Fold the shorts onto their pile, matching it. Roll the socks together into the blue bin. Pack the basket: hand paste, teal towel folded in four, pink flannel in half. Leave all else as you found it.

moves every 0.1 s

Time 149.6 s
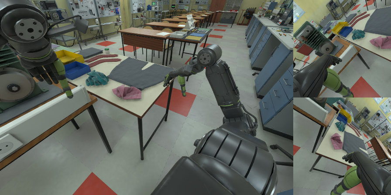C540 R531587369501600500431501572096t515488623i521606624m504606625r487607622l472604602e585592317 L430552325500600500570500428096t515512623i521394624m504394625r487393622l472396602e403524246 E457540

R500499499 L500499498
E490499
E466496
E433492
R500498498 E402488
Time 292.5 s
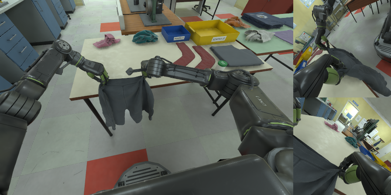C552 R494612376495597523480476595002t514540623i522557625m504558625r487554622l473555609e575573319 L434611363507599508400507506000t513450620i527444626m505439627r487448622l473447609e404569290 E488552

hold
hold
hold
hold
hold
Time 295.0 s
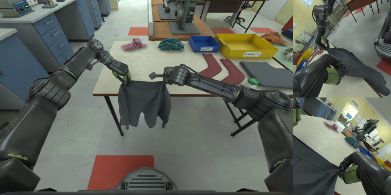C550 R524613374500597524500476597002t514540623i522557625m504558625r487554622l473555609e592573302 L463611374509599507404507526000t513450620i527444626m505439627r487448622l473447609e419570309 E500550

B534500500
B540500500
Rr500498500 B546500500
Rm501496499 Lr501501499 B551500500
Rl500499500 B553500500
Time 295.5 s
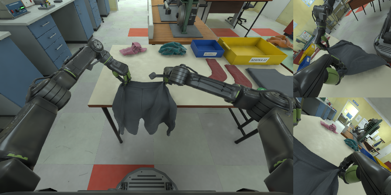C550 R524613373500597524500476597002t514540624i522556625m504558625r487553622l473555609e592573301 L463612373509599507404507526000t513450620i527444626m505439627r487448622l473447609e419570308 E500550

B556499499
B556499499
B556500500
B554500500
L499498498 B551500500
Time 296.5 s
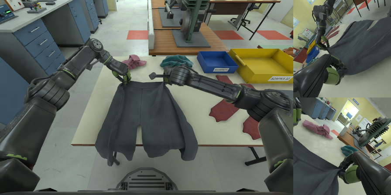C550 R524613372500597524500476597002t514540624i522556625m504558626r487553622l473554609e592573299 L463612372509599506404507526000t513450620i527444625m505439627r488449622l473447609e418570307 E500550

Ri499492497 B511500500
hold
hold
hold
hold
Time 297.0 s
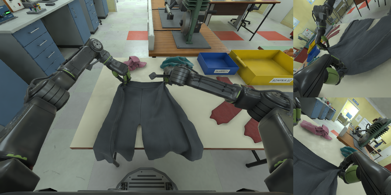C550 R524612373500597524500476597002t514540624i521556625m504558626r487553622l473554609e592573301 L463611373509599507404507526000t513450620i527444625m505439627r488449621l473447609e418570308 E500550

hold
hold
hold
hold
hold
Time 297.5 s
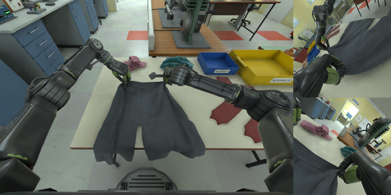C550 R524613373500597524500476597002t514540624i521556625m504558626r487553622l473554609e592573300 L463612373509599506404507526000t513450620i527444625m505439627r488449621l473447609e419570308 E500550

hold
hold
hold
hold
hold
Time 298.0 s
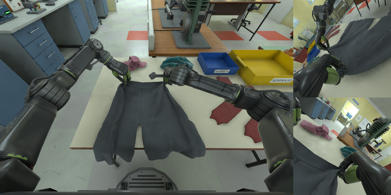C550 R524613373500597524500476597002t514540624i521556625m504558626r487553622l473554609e592573300 L463612373509599506404507526000t513450620i527444625m505439627r488449621l473447609e419570308 E500550

hold
hold
hold
hold
hold
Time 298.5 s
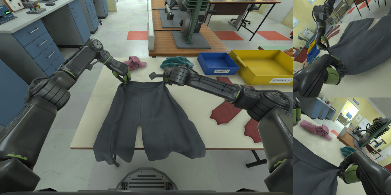C550 R524613373500597524500476597002t514540624i521556625m504558626r487553622l473554609e592573300 L463612373509599506404507526000t513450620i527444625m505439627r488449621l473447609e419570308 E500550

hold
hold
hold
hold
hold
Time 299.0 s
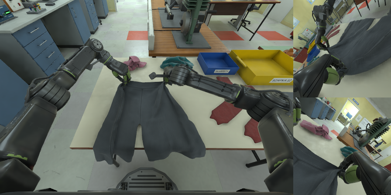C550 R524613373500597524500476597002t514540624i521556625m504558626r487553622l473554609e592573300 L463612373509599506404507526000t513450620i527444625m505439627r488449621l473447609e419570308 E500550

hold
hold
hold
hold
hold
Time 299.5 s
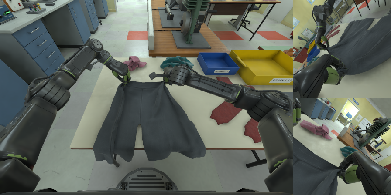C550 R524613373500597524500476597002t514540624i521556625m504558626r487553622l473554609e592573300 L463612373509599506404507526000t513450620i527444625m505439627r488449621l473447609e419570308 E500550

hold
hold
hold
hold
hold
hold
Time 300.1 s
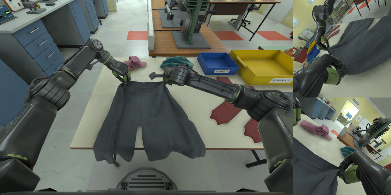C550 R524613373500597524500476597002t514540624i521556625m504558626r487553622l473554609e592573300 L463612373509599506404507526000t513450620i527444625m505439627r488449621l473447609e419570308 E500550

R500499500 L500499499499495499500
R500499501500499500500 L500499500499490498500
R500500503499498500500 L499500502499487498500
R501500504499498500500 L500500504499485498500
R501500507500498500500 L500501506498484497500
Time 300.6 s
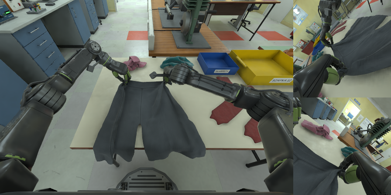C550 R524613374500597523497477597002t514540624i521556625m504558626r487553622l473554609e592573301 L463612374510599506401510508000t513450620i527444625m505439627r488449621l473447609e414573305 E500550

R501501509500498500500 L500501509498484497500
R501502511499498500500 L501502511499484497500
R502502512499498500500 L501502512499483497500i493520490
R502502514500498500500 L500503513499482497500
R502502515500498500500 L501503515499483497500
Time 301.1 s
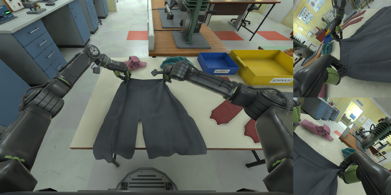C550 R524615381499598521494478597002t514540624i521556625m505558626r487553622l473554609e590573302 L463614381514599506404515477000t511450620i524444626m504439627r488448622l473447609e412576303 E500550

R502503516500497500500 L501504515499484497500i496522489
R502504517500496500500 L502503516499484497500
R503505519500495500500 L501504518501485497500
R503505521500493500500 L502505521502487497500
R503506524500493500500e488496507 L502506523502488497500r500501500
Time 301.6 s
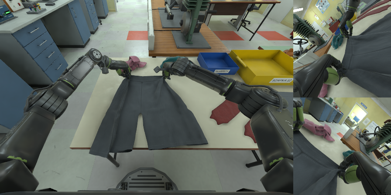C550 R525618391497598520485479597002t514540624i521556625m505559626r487553622l473554609e586573304 L464617391518598510415521451000t510450619i522443625m504438627r488448622l473447609e415578304 E500550

R504507525500493500500e485496508 L503506524503488497500
R503507525501493500500e483498508 L503506524503489498500
R503506522501495500500 L502505521502491498500
R503504513501497500500 L501503512501494499500
hold
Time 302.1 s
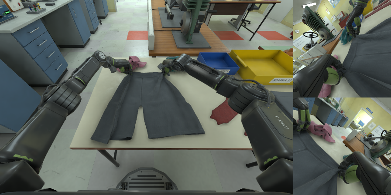C550 R526622403494598520475479594002t515540624i521556625m505559626r487553622l473554609e578571307 L466620403520597516426526438000t510450619i522443625m504438627r487448622l473447609e426576308 E500550

hold
hold
hold
R500500499498495499500
R500501499497488498500
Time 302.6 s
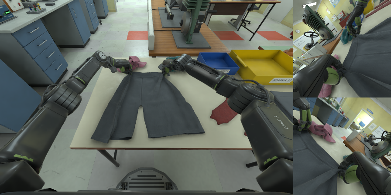C550 R526622403494598519471480594002t515540624i521556625m505559626r487553622l473554609e578571308 L466620403520597516426526438000t510450619i522443625m504438627r487448622l473447609e426576308 E500550

R500501499497485498500
R499501499497483498500
R499501500497482498500
R499501500497482497500
R499502500497482497500
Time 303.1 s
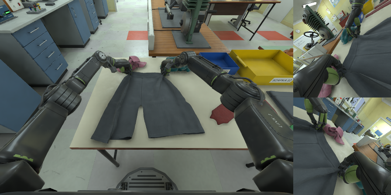C550 R526624404494599511443488581002t515540624i521556625m505558626r487552622l473554609e571571310 L465620403520597516426526438000t510450619i522443625m504438627r488448622l473447609e426576308 E500550

R498501499497483498500
R498501499498485498500
R498500498499490498500
R499500496500495499500e468488505
hold
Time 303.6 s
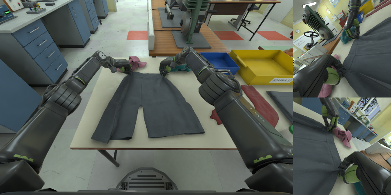C550 R525625404494600505426492567002t515540624i521557625m505558625r487552622l473554609e552566313 L465620403520597516426526438000t510450619i522443625m504438627r488448622l473447609e426576308 E500550

hold
hold
hold
hold
R502498496t501510496i499494498m500499498r500502500l500502500e508504500
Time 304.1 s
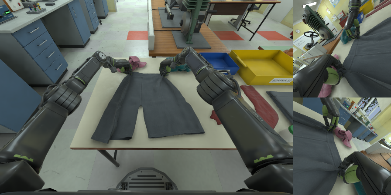C550 R525625404495600505426492567002t515540624i521557625m505558625r487552622l473554609e552565313 L466621403520597516426526438000t510450619i522443625m504438627r488448622l473447609e426576308 E500550

R502499496500501500500t500497500i500504500m499507500r500509500l498511501e515507498
R503499496500502500500t500481501i500517500m499517500r500520501l497520501
R503500495t500474501i500520500m500516500r500524500l499523500
R503498496500501500500t500477500i500519500m500515500r501517499l501517499
R503499496500502500500t500488500i500510500r501510499l502510499
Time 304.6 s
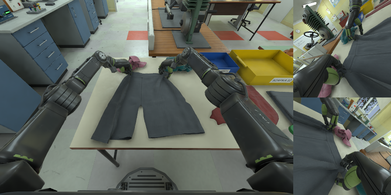C550 R527625403495600505428493569046t515516624i521578625m504576625r487577622l471579610e559568312 L465620403520597516426526438000t510450619i522443625m504438627r488449622l473447609e426576308 E500550

R503499496500502500500i500503500
R504499496500502500500
R503499496
R503499496500502500500
R503499497
